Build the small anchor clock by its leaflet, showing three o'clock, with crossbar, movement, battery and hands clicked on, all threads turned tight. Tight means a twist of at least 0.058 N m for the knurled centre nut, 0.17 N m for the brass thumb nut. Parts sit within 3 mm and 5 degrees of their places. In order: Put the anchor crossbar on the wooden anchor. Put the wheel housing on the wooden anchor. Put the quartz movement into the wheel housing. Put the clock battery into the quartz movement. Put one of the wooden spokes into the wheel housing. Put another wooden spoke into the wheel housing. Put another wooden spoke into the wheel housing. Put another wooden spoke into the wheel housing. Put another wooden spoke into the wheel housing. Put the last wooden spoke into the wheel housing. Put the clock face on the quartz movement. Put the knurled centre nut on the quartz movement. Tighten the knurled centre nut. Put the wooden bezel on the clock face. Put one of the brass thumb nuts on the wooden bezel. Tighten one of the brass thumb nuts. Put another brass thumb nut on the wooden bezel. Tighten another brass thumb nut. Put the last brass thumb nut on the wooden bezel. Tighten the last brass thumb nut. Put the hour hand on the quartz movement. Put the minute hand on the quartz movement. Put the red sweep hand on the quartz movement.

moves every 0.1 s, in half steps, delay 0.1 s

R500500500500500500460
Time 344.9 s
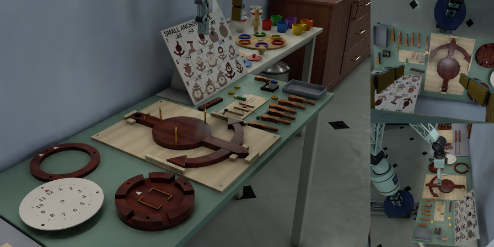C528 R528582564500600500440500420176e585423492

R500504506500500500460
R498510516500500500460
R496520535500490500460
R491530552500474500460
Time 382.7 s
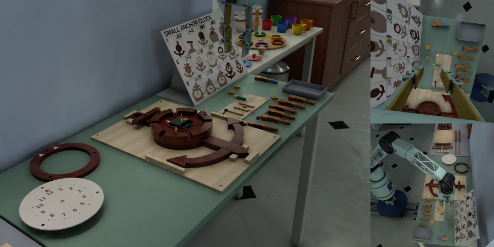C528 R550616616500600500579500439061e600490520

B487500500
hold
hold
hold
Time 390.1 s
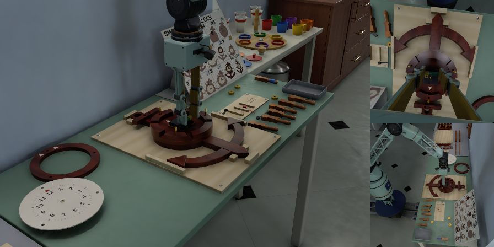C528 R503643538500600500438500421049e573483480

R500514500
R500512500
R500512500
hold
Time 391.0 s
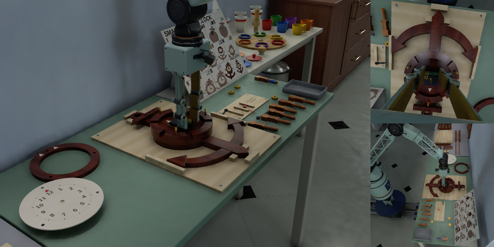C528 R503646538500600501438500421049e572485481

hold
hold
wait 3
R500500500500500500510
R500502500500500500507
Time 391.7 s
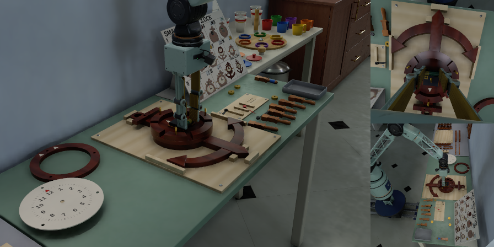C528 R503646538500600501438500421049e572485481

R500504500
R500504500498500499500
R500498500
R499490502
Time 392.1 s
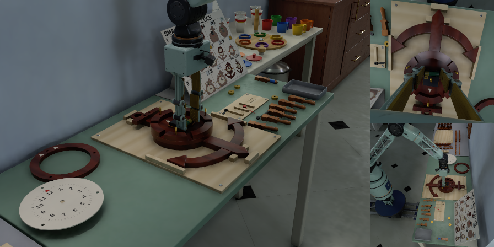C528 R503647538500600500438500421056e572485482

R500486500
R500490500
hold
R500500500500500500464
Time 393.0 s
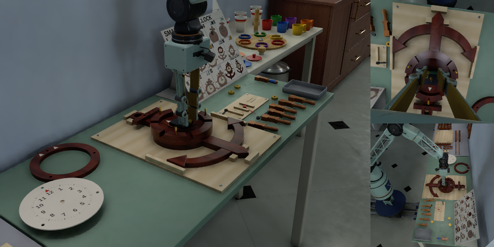C528 R503644538500600500438500421030e573484481

hold
hold
R500506500
R500512500
R500514500
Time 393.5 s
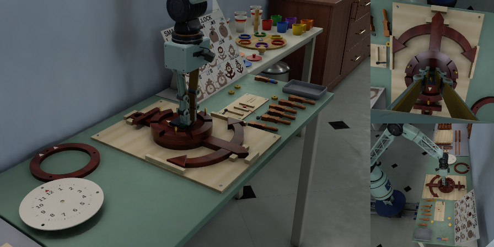C528 R503645538500600500438500421020e573484481

R500514500
R500512500
hold
hold
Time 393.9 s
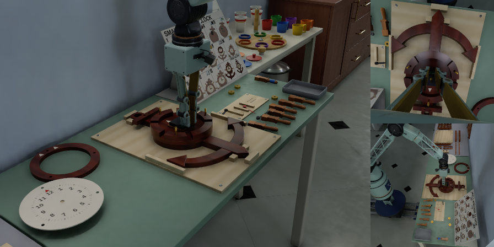C528 R503646538500600500438500421020e572485482

R500498500
R502482501
R508454507
R520434516500500500514
R545440534
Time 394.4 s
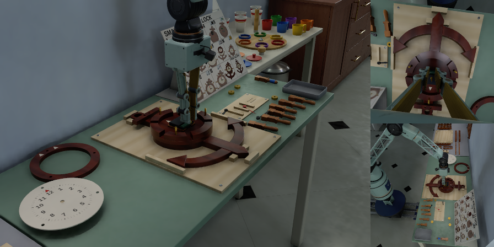C528 R503642539500600500438500421020e574482480

R569460554
R587484569498498499500
R596500575
R599510578501498498500
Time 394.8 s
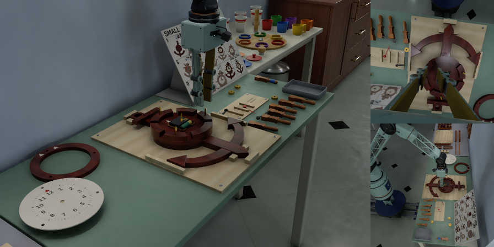C528 R517632549499600500439500421034e585477484

R599512578
R600514576501498496500
R600514576501498496500
R597514577
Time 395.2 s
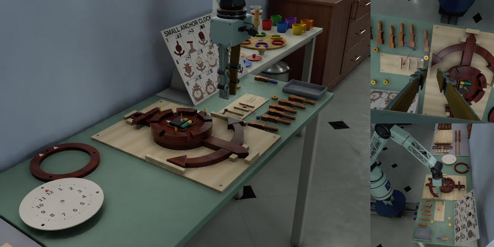C528 R539635566499600499440499420034e596477494

R597512577503498499500
R597512577503496499500
R599514578
R599516578503498497500
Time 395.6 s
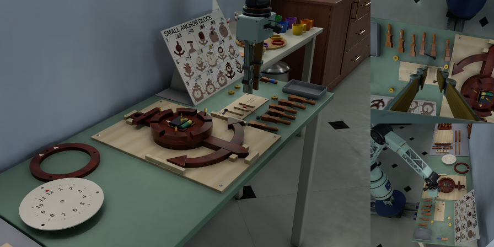C528 R560637583498600499442498419034e608479504

R600514576
R598512575503498497500
R596516575
R585518568
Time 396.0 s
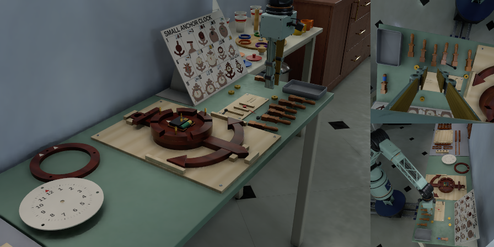C528 R582640600499600499443499418034e619483514

R574518558
R554524544
R536530529
R516528515
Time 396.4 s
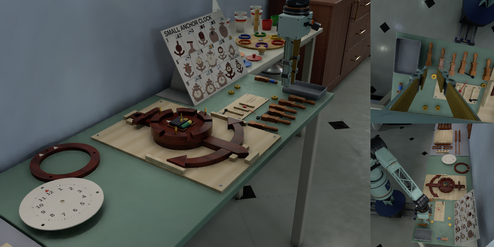C528 R598645612499600499443498418034e628489523

R503520503
R496512499
hold
hold
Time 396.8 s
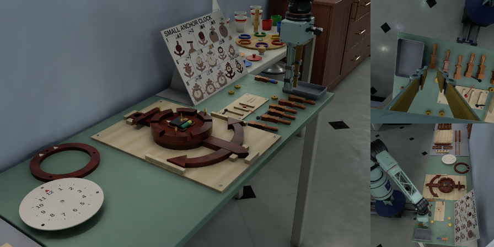C528 R600649614500600500443500418034e628491526

R500510500
R499522502
R499530502
R500530500
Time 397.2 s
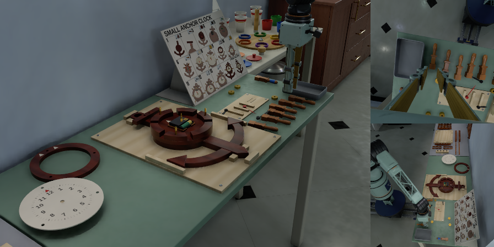C528 R600652614500600500443500418034e627492526

R500526500
R500524500
R500518500
R500514500
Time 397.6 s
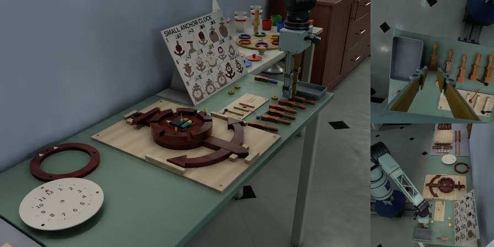C528 R600657614500600500443500418034e627496529

hold
hold
hold
R500500500500500500466
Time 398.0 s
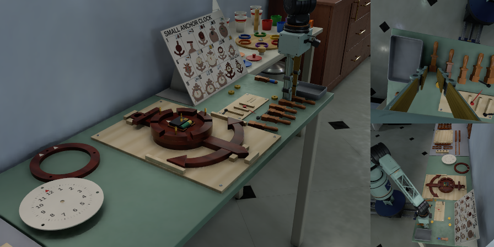C528 R600659614500600500443500418034e626496529

hold
hold
hold
hold
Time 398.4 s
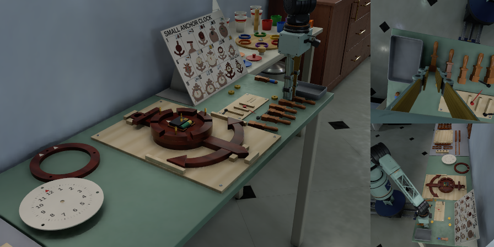C528 R600659614500600500443500418023e626496529

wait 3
R500488500
R499472497
R485450488
R467440475498498499500
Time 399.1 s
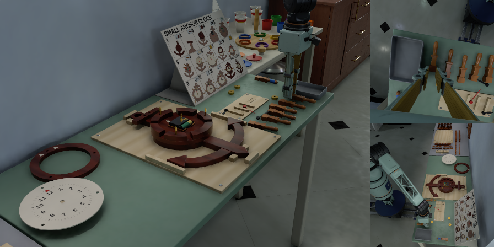C528 R600656614500600501443500418023e627495528

R439446451499492497500
R416458434498486499500
R400470424498480499500
R399478421498478499500
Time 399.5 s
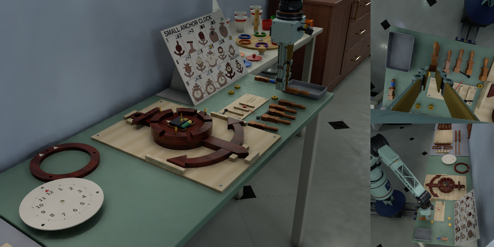C528 R588645605500600501448501415023e621486518

R397482421497476501500
R398482419496476500500
R400482420495476502500
R397482421497478503500
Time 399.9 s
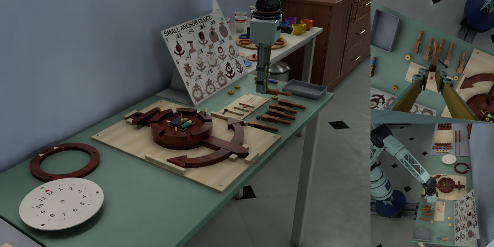C528 R566640587501600502463502407023e609480506

R397482421497476503500
R397482421497476501500
R399482421497476501500
R398482419497476503500
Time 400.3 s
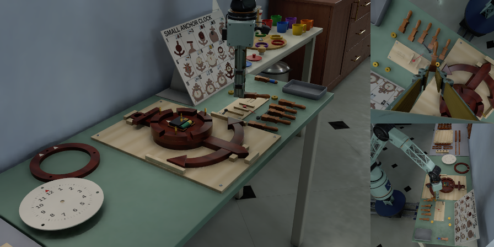C528 R543636570501600502480502402023e597477495

R397484421497478503500
R400488424497480503500
R409500429497484501500
R424516440497490501500
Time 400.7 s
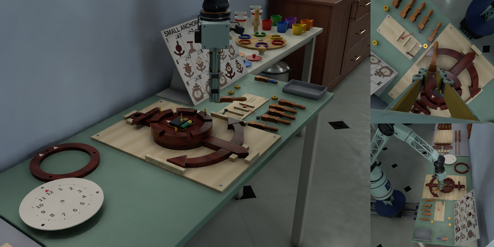C528 R521633552501600501497501400023e587476485

R448534461
R473546481
R489542494
R498528499499500504500
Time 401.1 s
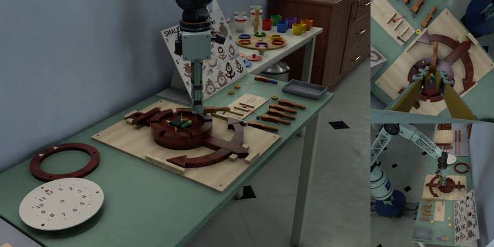C528 R509639543502600501502501400023e578481482

R502512501
hold
hold
hold
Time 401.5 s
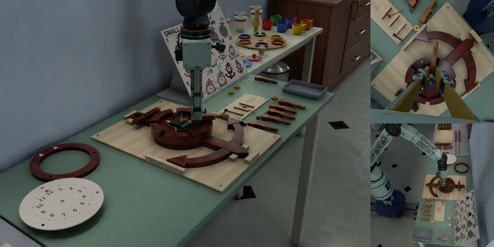C528 R509643543500600500502500400023e577482483

hold
R500504500500498500500
R500508500
R500510500
R500510500
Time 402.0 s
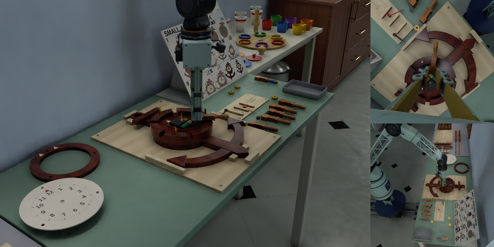C528 R509643543500600500503500400023e577483483

R500510500
hold
hold
hold
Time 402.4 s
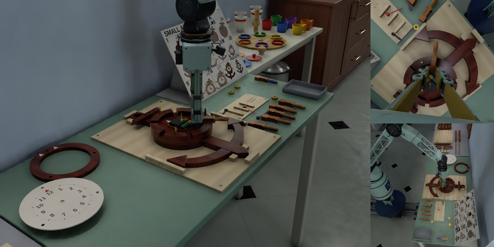C528 R509645543500600500503500400023e576483484

R500506500
R500512500
R500516500
R500512500
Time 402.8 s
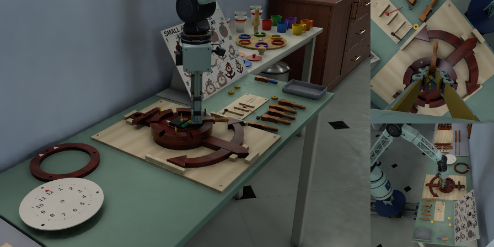C528 R509647543500600500503500400023e576484484

hold
hold
R500500500500500500510
R500500500500500500506
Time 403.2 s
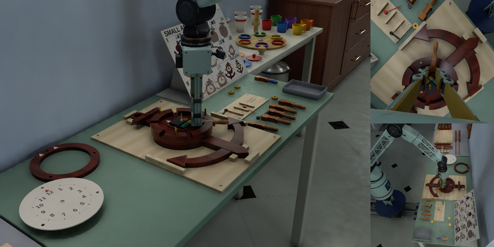C528 R509648543500600500503500400023e575485485

hold
hold
hold
hold
R500486500
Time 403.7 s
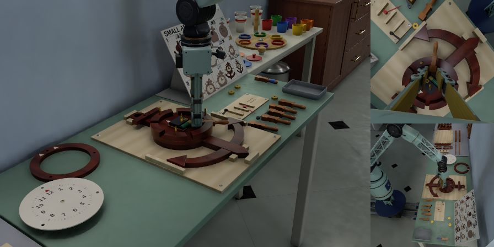C528 R509648543500600500503500400029e575485485

R500468500
R504446501
R512436509500502500500
R536446529500506500500
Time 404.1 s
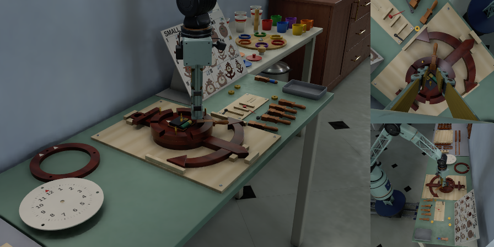C528 R510640543500600501503501400029e578481483

R563468549498512499500
R587494569498520499500
R601510579498528499500
R608518581500532500500
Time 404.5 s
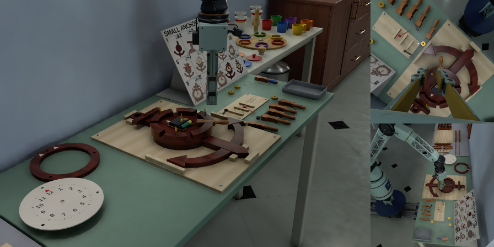C528 R525634555500600500491500400029e587477486

R606522583501532498500
R606522583501532496500
R606524583501532496500
R606524581503532499500
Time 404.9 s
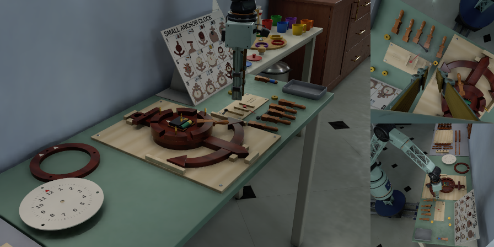C528 R548639573499600499467499406029e599478498

R606524581503532499500
R598524575503528497500
R585524568503520497500
R566530553503512497500
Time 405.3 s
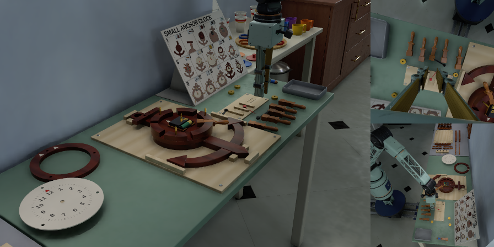C528 R570644589499600499447498415029e611482509

R546536537
R521530519
R506522507503500497500
R498514499
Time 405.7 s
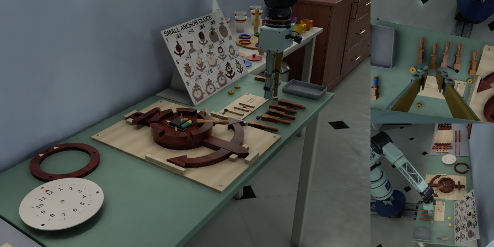C528 R579650596499600499444499417029e615487517

hold
hold
hold
hold
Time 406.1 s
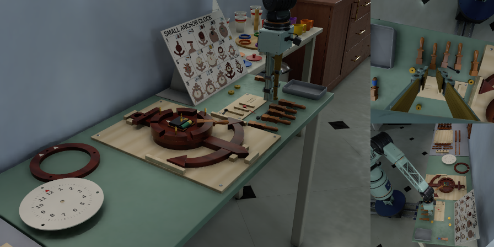C528 R578652596500600500444500417029e615487517

R500512500
R500524500
R500528500
R501522498
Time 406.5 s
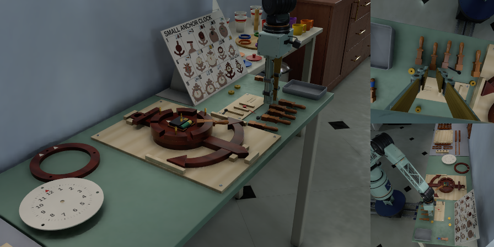C528 R578655596500600500444500417029e614489518

R500520500
R500518500
R500510500
hold
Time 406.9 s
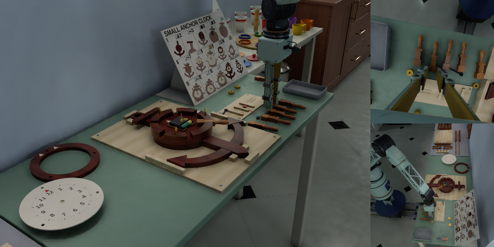C528 R578659596500600500444500417029e613491520

R500500500
R500500500500500500471
hold
hold
hold
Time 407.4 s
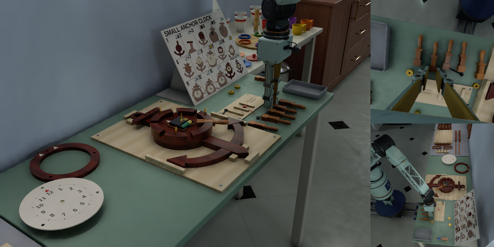C528 R578659596500600500444500417023e613491520

hold
hold
R500488500
R500472500
R499454497
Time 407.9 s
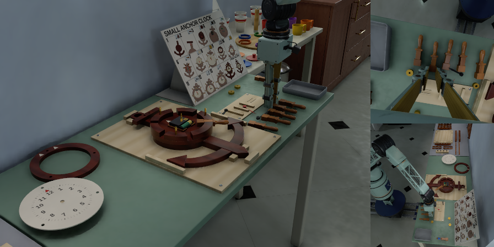C528 R578658596500600500444500417023e613491519

R489446494500498500500
R465448480500492500500
R439460464499480497500
R414470451499458497500
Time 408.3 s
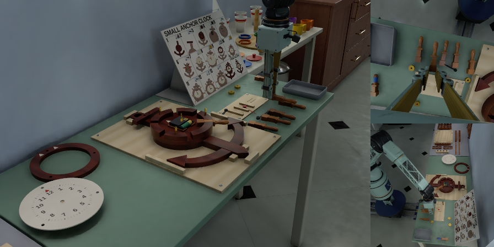C528 R575648594499600501446500416023e614485514

R398472440498440499500
R392474436498428499500
R392476436497424501500
R392476436497424503500
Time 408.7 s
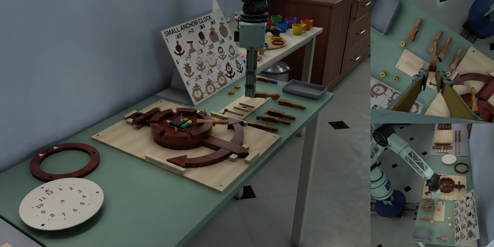C528 R554641582501600501485501401023e602482504

R391476438499424504500
R391476438497424503500
R393476438497424501500
R395480439497430501500
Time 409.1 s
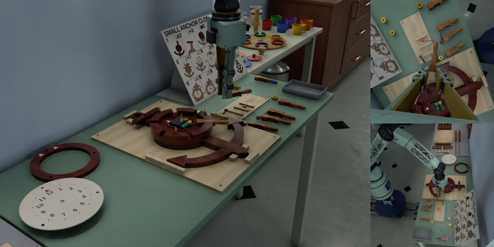C528 R530636568501600501542500409023e590481495

R400488441499440504500
R418500452499460504500
R434514465499478504500
R463534480499490504500
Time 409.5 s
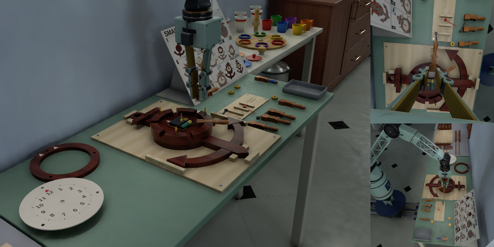C528 R509633555501600501577499437023e579483487

R486546492
R497540501499500504500
R500528500
R502512501
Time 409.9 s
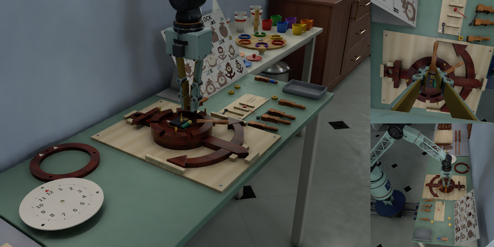C528 R504641553501600500580500441023e575488488

hold
hold
hold
R499502497
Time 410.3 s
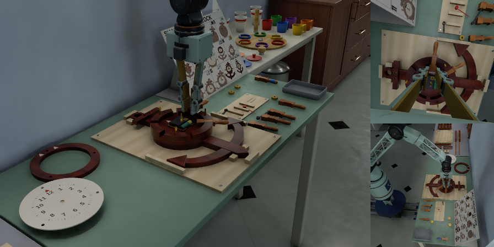C528 R504643553500600500580500440023e574488489

R499504497500502500500
R501506498
R500508500
R500510500
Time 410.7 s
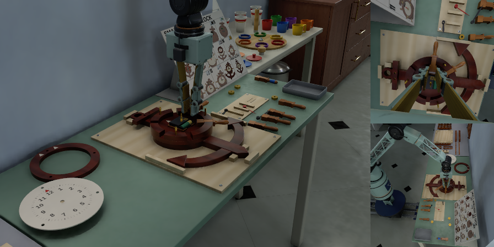C528 R504644552500600500580500440023e574488488

R500510500
R500506500
hold
hold
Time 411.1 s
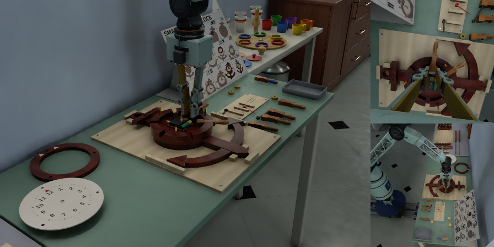C528 R504645552500600500580500440023e574489489

R500506500
R500512500
R500516500
R500512500
hold
